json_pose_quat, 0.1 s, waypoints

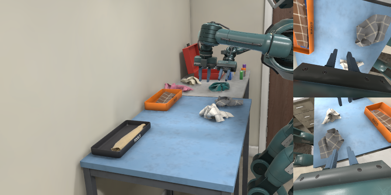R 380 -259 115, 12 77 -63, 99 -10 7, 30. L 446 -60 155, 8 0 -100, -100 0 -8, 30. Base. Camera 124 1398 499, 40 -87 -28, -92 -40 -7
{"right": {"position": [0.380, -0.259, 0.115], "rotation": [0.266, -0.660, -0.616, -0.338], "gripper": 0.030}, "left": {"position": [0.446, -0.060, 0.155], "rotation": [0.029, -0.706, 0.707, -0.029], "gripper": 0.030}, "base": [0.000, 0.000, 0.000]}

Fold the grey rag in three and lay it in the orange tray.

{"right": {"position": [0.365, -0.264, 0.115], "rotation": [0.327, -0.644, -0.594, -0.354]}, "left": {"position": [0.436, -0.066, 0.155], "rotation": [0.004, -0.704, 0.711, -0.003]}}
